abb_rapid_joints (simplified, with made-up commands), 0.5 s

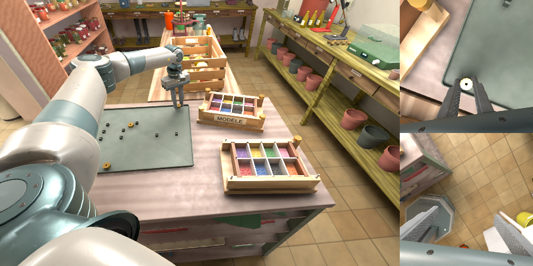R joints 101 73 -88 130 -79 98 -123, 432 -378 1031, 0 0 -100, 0 -100 0, 128. L joints 85 55 -93 61 -89 82 -103, 683 565 873, 0 0 -100, -94 33 0, 26. Torso joints 693. Base. Head 34 45. Camera 123 47 1421, 58 40 -71, 56 -83 0
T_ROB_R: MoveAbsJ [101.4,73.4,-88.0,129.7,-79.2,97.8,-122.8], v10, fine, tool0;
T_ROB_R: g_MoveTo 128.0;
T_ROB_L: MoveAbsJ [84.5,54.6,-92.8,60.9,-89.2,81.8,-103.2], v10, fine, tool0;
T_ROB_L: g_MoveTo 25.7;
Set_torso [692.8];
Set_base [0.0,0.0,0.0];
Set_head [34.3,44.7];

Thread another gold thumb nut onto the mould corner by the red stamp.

T_ROB_L: MoveAbsJ [91.7,57.9,-91.1,72.6,-89.0,90.4,-84.7], v200, fine, tool0;
T_ROB_L: g_MoveTo 0.1;
Set_base [-0.2,0.1,0.0];
